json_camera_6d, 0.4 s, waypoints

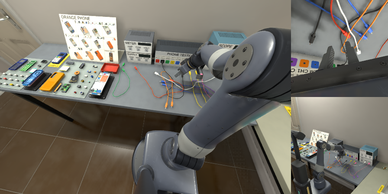R 219 -153 646, -27 22 94, -77 54 -35, 29. Base. Camera 1355, 0 -54 -84
{"arm": {"position": [0.219, -0.153, 0.646], "rotation": [0.584, 0.811, -0.021, -0.766, 0.542, -0.347], "gripper": 0.029}, "base": [0.000, 0.000, 0.000]}

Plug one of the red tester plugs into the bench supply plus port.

{"arm": {"position": [0.215, -0.151, 0.645], "rotation": [0.661, 0.750, 0.016, -0.686, 0.613, -0.392], "gripper": 0.029}, "base": [0.000, 0.000, 0.000]}
